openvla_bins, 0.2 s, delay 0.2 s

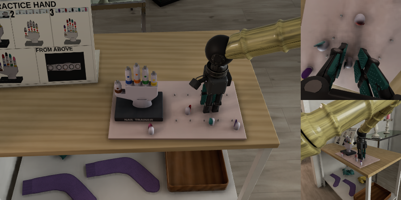R 198 13 1100, 0 66 75, -13 -74 66, 27. Camera 869, -1 -67 -74

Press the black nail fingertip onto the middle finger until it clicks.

128 128 128 128 128 128 0
